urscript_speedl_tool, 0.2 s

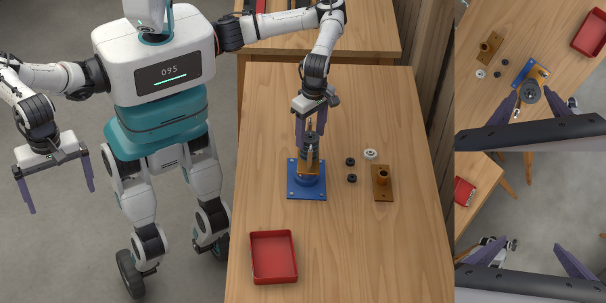R -404 1108 983, 0 100 0, -89 0 -45, 128. L 213 1300 1369, 1 100 0, -76 0 -65, 72. Camera 2301, -2 70 71, 100 2 0

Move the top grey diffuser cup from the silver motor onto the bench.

speedl(in_tool([0.000, 0.000, 0.000, 0.00, 0.00, 0.00]), a=5) # right
rq_move(0) # right
speedl(in_tool([0.000, 0.000, 0.002, 0.00, 0.00, 0.00]), a=5) # left
rq_move(192) # left
